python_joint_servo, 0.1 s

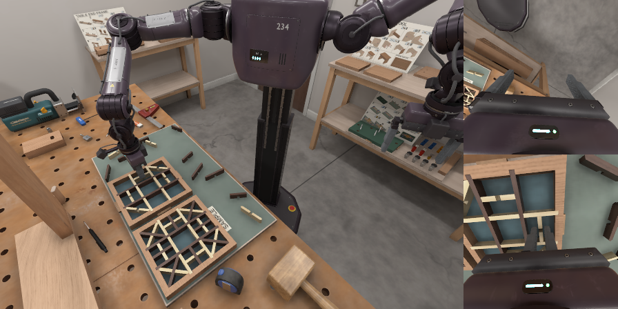R joints 89 58 -117 87 -62 1 -31, 480 -367 47, 1 0 -100, -49 -87 -1, 14. L joints 14 129 -19 124 -65 30 120, 329 433 291, 0 0 -100, 0 100 0, 110. Torso joints 876. Base. Camera 906 192 702, -67 -29 -68, -38 92 -2
right.servo_j([1.555, 1.016, -2.044, 1.518, -1.074, 0.015, -0.547])
right.gripper.move(0.014)
left.servo_j([0.240, 2.253, -0.335, 2.173, -1.136, 0.515, 2.087])
left.gripper.move(0.110)
torso.move(0.876)
base.move(0.000, 0.000, 0.000)

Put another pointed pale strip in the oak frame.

right.servo_j([1.583, 1.058, -2.046, 1.539, -1.097, 0.019, -0.597])
right.gripper.move(0.020)
left.servo_j([0.241, 2.253, -0.335, 2.174, -1.136, 0.515, 2.088])
